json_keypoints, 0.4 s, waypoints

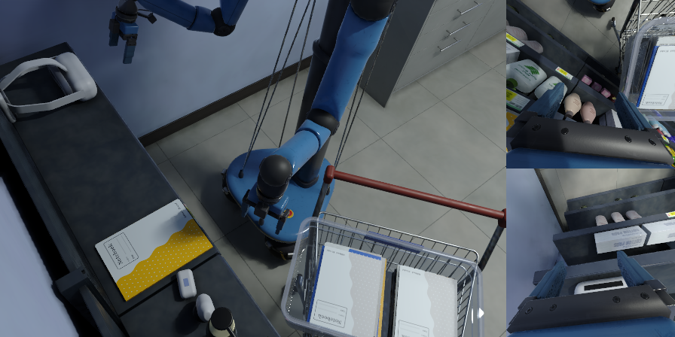R 532 -390 1088, 34 0 -94, 0 100 0, 94. L 503 384 1049, 9 1 -100, -44 90 -3, 94. Camera 897 768 2095, -37 -42 -83, -81 59 6
{"right": {"points": [490.9, -390.0, 1201.0, 532.2, -447.4, 1088.5, 532.4, -333.4, 1088.1]}, "left": {"points": [492.2, 382.2, 1168.3, 477.8, 435.2, 1047.4, 527.7, 332.7, 1050.2]}}

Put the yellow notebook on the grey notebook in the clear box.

{"right": {"points": [490.8, -390.0, 1201.0, 532.1, -447.4, 1088.6, 532.3, -333.4, 1088.2]}, "left": {"points": [538.6, 335.8, 1185.8, 515.1, 367.8, 1059.0, 602.8, 297.0, 1076.2]}}
